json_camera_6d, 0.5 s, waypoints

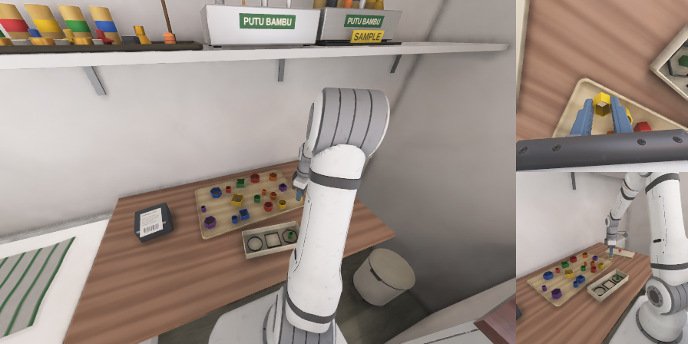R 188 106 768, 0 78 62, -58 51 -64, 25. Base. Camera 645, 0 -78 -62
{"arm": {"position": [0.188, 0.106, 0.768], "rotation": [0.816, 0.362, -0.450, -0.577, 0.508, -0.639], "gripper": 0.025}, "base": [0.000, 0.000, 0.000]}

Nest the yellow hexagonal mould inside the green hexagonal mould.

{"arm": {"position": [0.131, 0.199, 0.649], "rotation": [0.954, 0.187, -0.233, -0.299, 0.591, -0.749], "gripper": 0.023}, "base": [0.000, 0.000, 0.000]}
